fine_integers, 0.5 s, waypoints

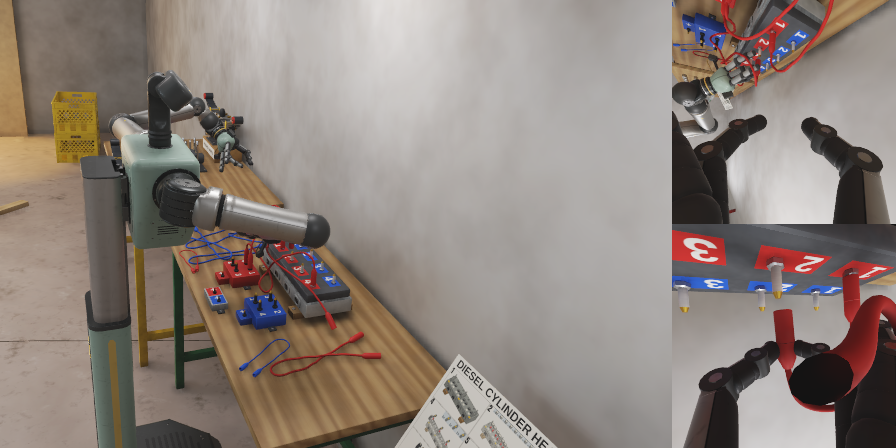R 510 90 197, 83 36 -44, -39 92 0, 10, tips 0 -12 143, 23 77 146, 0 15 145, -23 88 141. L 431 425 378, 42 -73 -54, 87 50 0, 34, tips 0 27 145, 23 -103 129, 0 -25 147, -23 -103 129. Base. Camera -190 -1624 1026, 42 82 -38, 90 -42 9
50951,9033,19702,-4067,19911,2605,979,0,-1229,14309,2303,7710,14560,0,1519,14523,-2303,8803,14070,43140,42468,37822,11060,19066,-6017,3409,0,2687,14511,2303,-10262,12921,0,-2492,14656,-2303,-10254,12929,0,0,0

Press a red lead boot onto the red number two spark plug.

51330,8667,17808,-3967,20012,2735,38,0,1520,12657,2303,7249,14712,0,-2779,11624,-2303,8503,14221,43160,42499,37808,11063,19069,-6013,3400,0,2725,14497,2303,-10255,12928,0,-2481,14662,-2303,-10285,12913,-40,29,1
